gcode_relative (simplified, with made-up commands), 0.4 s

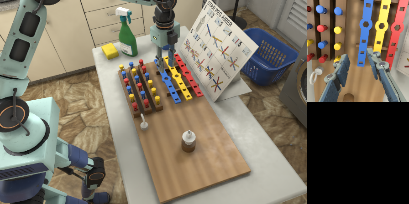R 555 229 194, -2 0 -100, 88 47 -1, 40. Base. Camera 419 -509 843, 6 65 -76, 98 -18 -8

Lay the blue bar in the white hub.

G91 G1 X9.2 Y12.2 Z-80.8 A-0.3 B-0.1 C-17.6 S40.4
